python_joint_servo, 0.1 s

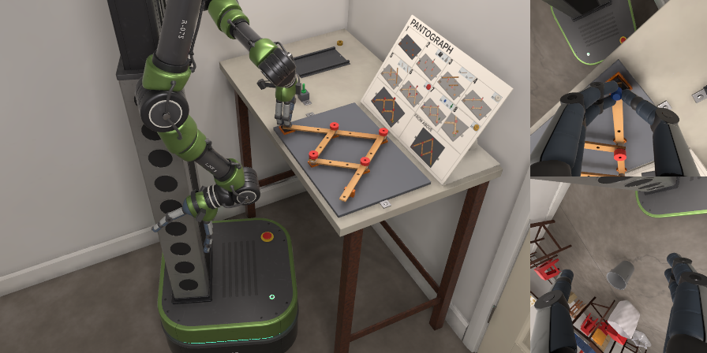R joints -14 -29 63 11 -105 14, -82 -238 718, -52 -11 -85, 85 -6 -52, 126, tips 0 -75 146, 12 74 147, -12 74 147. L joints -60 -20 102 -32 -105 -57, 227 75 846, -1 0 -100, 42 91 0, 4, tips 0 11 145, 12 -10 146, -12 -10 146. Torso joints 779. Base. Camera 127 -1245 1869, 1 73 -69, 100 -6 -4
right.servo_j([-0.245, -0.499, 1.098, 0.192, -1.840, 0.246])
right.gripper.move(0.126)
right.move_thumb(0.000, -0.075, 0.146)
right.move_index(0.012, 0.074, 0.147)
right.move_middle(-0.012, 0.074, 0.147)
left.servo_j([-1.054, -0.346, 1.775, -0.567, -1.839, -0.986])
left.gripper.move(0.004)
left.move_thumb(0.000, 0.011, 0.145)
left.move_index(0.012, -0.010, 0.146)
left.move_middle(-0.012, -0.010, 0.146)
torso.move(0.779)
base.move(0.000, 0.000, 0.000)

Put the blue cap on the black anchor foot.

right.servo_j([-0.246, -0.499, 1.098, 0.193, -1.840, 0.247])
left.servo_j([-1.054, -0.344, 1.764, -0.565, -1.832, -0.981])
left.gripper.move(0.000)
left.move_thumb(0.000, 0.002, 0.141)
left.move_index(0.012, -0.003, 0.143)
left.move_middle(-0.012, -0.001, 0.143)
